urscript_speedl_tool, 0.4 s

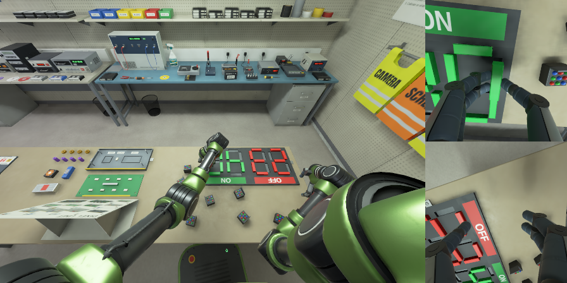R 474 709 304, 0 100 0, -20 0 -98, 89, tips 0 -54 146, 12 53 147, -12 52 147. L -35 785 475, 0 100 0, -100 0 0, 13, tips 0 15 145, 12 -15 146, -12 -15 147. Base. Camera 1626, 0 76 65, 100 0 0

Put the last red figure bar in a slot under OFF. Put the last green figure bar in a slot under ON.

speedl(in_tool([0.000, 0.000, 0.000, 0.00, 0.00, 0.00]), a=5) # right
rq_move(74) # right
set_thumb([0.000, 0.000, 0.000]) # right
set_index([0.000, 0.000, 0.000]) # right
set_middle([0.000, 0.000, 0.000]) # right
speedl(in_tool([0.002, 0.000, 0.018, 0.02, 0.00, -0.02]), a=5) # left
rq_move(255) # left
set_thumb([0.000, 0.000, 0.000]) # left
set_index([0.000, 0.000, 0.000]) # left
set_middle([0.000, 0.000, 0.000]) # left
set_base([0.000, 0.000, 0.000])
